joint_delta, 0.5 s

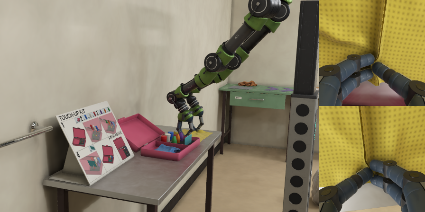R joints -13 34 25 8 -99 11, 516 -106 868, -1 0 -100, 100 0 -1, 0, tips 0 -7 145, 12 6 146, -12 4 146. L joints -16 36 23 10 -96 13, 517 80 867, 2 0 -100, -100 0 -2, 0, tips 0 9 144, 12 -5 146, -12 -4 145. Torso joints 844. Base. Camera -263 2126 1418, 41 -89 -17, -91 -42 2

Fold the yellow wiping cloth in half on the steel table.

R493341869484406529500t500526484i500479490m500481490 L490327896480395538500t500477487i500520490m500518491 B500500500
